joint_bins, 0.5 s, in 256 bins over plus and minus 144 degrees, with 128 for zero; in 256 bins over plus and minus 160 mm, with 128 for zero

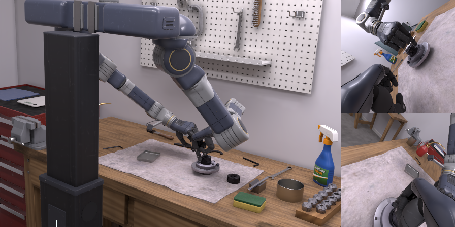R joints 34 41 -67 68 73 -82 -83, 455 -91 69, 0 -1 -100, -25 97 -1, 0, tips 21 44 80, 18 48 124, 6 43 74, -10 40 66, -22 39 60. L joints 22 63 -119 40 2 46 40, 572 20 56, 30 -41 -86, 9 91 -41, 8, tips 17 -31 106, 18 -64 107, 7 -44 74, -10 -40 66, -21 -39 59. Torso joints 789. Base. Camera -932 -957 677, 78 57 -26, 60 -80 4

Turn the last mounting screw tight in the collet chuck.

105 143 121 104 135 111 81 0 128 128 128 128 128 128 128 128 128 128 128 128 128 128 128 128 128 128 128 128 128 128 22 128 128 128 128 128 128 128 128 128 128 128 128 128 128 128 127 128 128 128
